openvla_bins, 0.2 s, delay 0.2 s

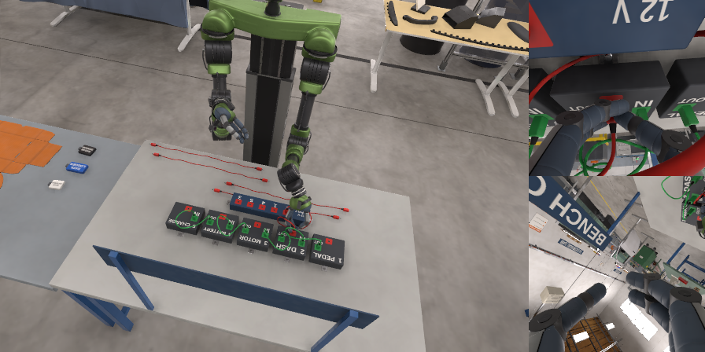R -85 -138 1075, 53 77 -35, 47 7 88, 23, tips 0 -21 146, 12 19 147, -12 20 146. L 130 223 1295, -17 96 21, 95 21 -23, 0, tips 0 5 142, 12 4 141, -12 -15 148. Base. Camera 1203, 8 -63 -78

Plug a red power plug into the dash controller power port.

128 128 128 128 128 128 48 128 128 128 128 128 128 128 128 128 128 128 128 128 128 128 1 128 128 128 128 128 128 128 128 128 128 128 128
